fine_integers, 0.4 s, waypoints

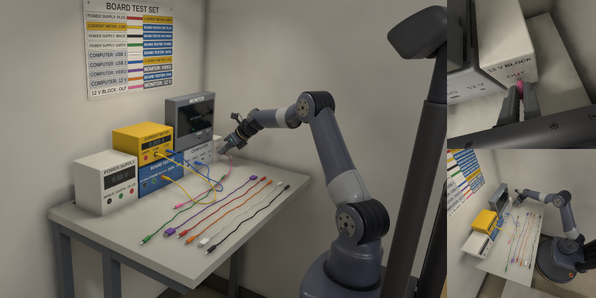R 697 -289 51, 67 0 -74, 0 -100 0, 9. Base. Camera -85 1008 569, 49 -81 -32, -85 -53 6
69717,-28884,5070,29320,56,11229,912,0,0,0

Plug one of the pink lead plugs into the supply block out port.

70873,-28813,5263,29239,74,11383,9,41,25,4
